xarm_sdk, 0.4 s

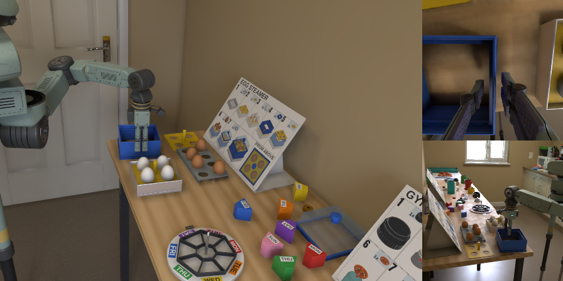R 595 -24 59, 0 0 -100, -32 -95 0, 28. Base. Camera 78 -1104 716, 55 70 -46, 82 -57 11
arm.set_servo_cartesian([594.7, -23.7, 58.9, -179.9, -0.1, -18.9])
arm.set_gripper_position(201)
base.move(0.0, 0.0, 0.0)

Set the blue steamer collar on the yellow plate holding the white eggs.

arm.set_servo_cartesian([594.8, -23.7, 59.1, -179.9, -0.2, -18.9])
arm.set_gripper_position(3)
